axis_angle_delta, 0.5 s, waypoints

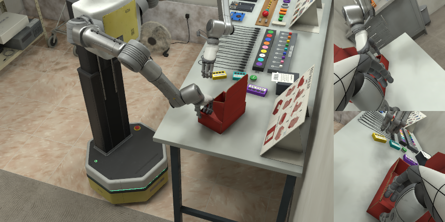R 596 41 888, 0 0 -100, 1 100 0, 32, tips 15 27 134, 24 74 136, 6 75 135, -11 75 131. L 464 252 958, 0 1 -100, -43 90 1, 51, tips 13 -17 134, 25 -85 135, 6 -85 135, -12 -85 132. Base. Camera 1472 -1158 2240, -51 54 -67, 76 65 -4

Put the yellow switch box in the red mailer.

right position: -2.1 -1.2 6.6; rotation: -0.54 0.78 0.31 0.1; gripper: 3.2; thumb: 0.0 0.0 0.0; index: 0.0 0.0 0.0; ring: 0.0 0.0 0.0
left position: -0.5 5.0 -0.8; rotation: -0.05 -0.04 1.00 7.5; gripper: 7.6; thumb: -0.2 1.2 0.0; index: 0.0 -1.2 0.0; middle: 0.0 -1.2 0.0; ring: 0.0 -1.2 0.0
base: 0.0 0.0 0.0
